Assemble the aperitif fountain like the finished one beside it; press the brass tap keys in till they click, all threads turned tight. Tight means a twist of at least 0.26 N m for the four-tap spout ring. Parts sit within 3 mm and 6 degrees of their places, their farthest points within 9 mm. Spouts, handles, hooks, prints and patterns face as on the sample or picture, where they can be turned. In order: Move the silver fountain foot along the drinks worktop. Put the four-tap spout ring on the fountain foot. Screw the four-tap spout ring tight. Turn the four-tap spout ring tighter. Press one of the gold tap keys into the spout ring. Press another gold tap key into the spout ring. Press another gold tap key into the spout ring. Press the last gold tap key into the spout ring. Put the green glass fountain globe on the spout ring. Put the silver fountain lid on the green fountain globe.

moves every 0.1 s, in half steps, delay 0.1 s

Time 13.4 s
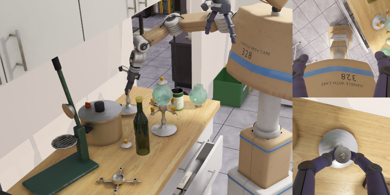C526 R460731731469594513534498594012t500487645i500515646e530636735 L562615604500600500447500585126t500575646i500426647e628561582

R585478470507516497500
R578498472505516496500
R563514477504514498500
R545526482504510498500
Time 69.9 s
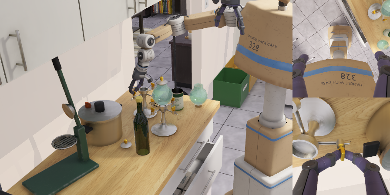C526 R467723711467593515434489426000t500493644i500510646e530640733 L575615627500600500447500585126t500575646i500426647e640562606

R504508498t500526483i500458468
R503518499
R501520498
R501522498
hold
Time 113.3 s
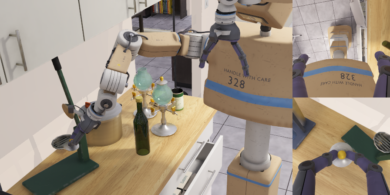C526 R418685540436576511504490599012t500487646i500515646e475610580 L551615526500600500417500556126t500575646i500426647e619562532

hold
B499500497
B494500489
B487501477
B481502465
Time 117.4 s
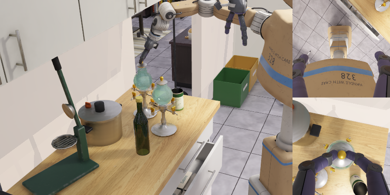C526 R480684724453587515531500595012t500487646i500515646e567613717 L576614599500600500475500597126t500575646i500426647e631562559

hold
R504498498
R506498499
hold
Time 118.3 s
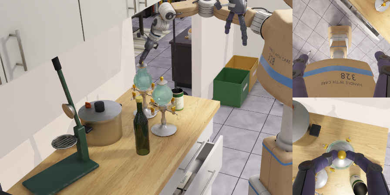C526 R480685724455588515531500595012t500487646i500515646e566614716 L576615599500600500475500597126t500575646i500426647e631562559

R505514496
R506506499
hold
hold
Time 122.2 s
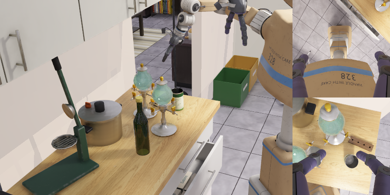C526 R513680724455588515531500595059t500462646i500538646e590618737 L576615599500600500475500597126t500575646i500426647e631562559

hold
hold
hold
hold
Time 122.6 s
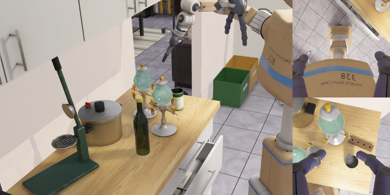C526 R513680724455588515531500595059t500462646i500538646e590618737 L576615599500600500475500597126t500575646i500426647e631562559

hold
hold
hold
hold
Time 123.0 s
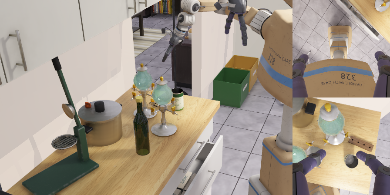C526 R513680724455588515531500595059t500462646i500538646e590618737 L576615599500600500475500597126t500575646i500426647e631562559

done
